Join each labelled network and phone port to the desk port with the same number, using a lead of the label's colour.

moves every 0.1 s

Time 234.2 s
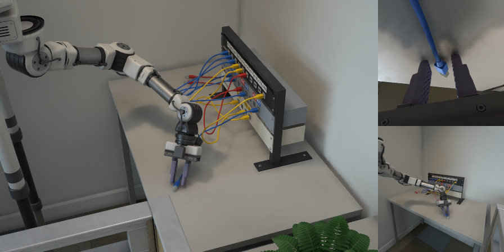C536 R481770555479582446593500464028e431702649

hold
R501498500496500489495
R502495500492500478500
R502495499490499472500
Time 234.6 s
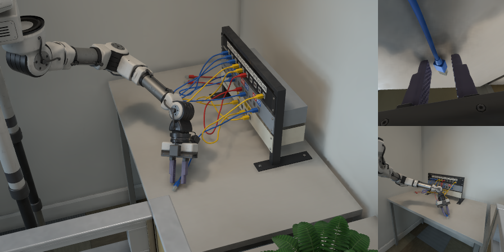C536 R482769556495580441591479465024e425704654

R502496499490499474500e461515518
R501498499493500483500
R501499499497500493477
hold
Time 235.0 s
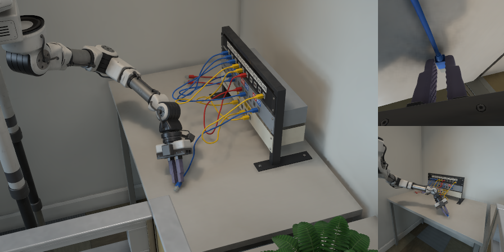C536 R482768555511575434585459468013e415709658

R500500500
hold
R500500500501500502500
R499501500505500511500
R499501501508500521500
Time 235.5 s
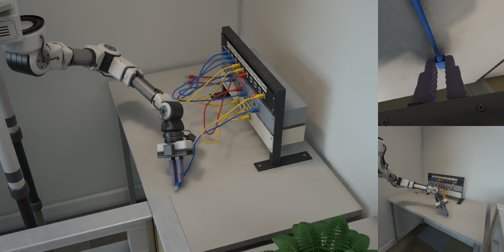C536 R482768555504578438589469466012e417707657

R498501501510501527500
R499501501510501526500
R502502499507500516500
R506504498503500506500
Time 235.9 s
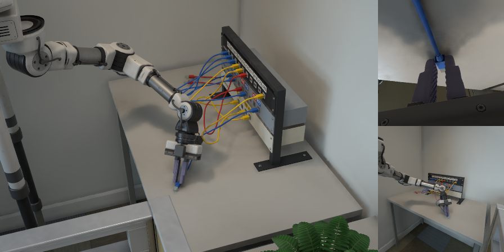C536 R482768555480582447593500464012e431702650

R507505497500500501500e507499494
R507506497
R506508498
R505509499
